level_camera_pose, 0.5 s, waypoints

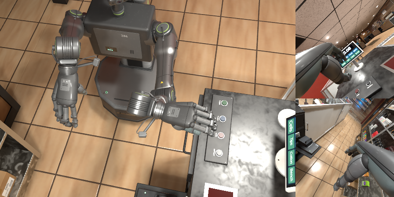R -318 993 503, 0 100 0, -21 0 -98, 114, tips 18 -13 147, 25 124 148, 5 125 149, -15 125 145, -33 123 122. L 138 984 391, 72 68 -14, -62 73 28, 49, tips 18 -22 148, 25 -89 149, 5 -89 149, -15 -90 145, -32 -92 130. Camera 2118, -5 88 47, 100 6 0
R421748376500600500479500402114t500500500i500500500m500500500r500500500l500500500 L535746348572568486438573528049t500500500i500500500m500500500r500500500l500500500

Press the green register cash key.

L566726355525591466435542564050t500501500
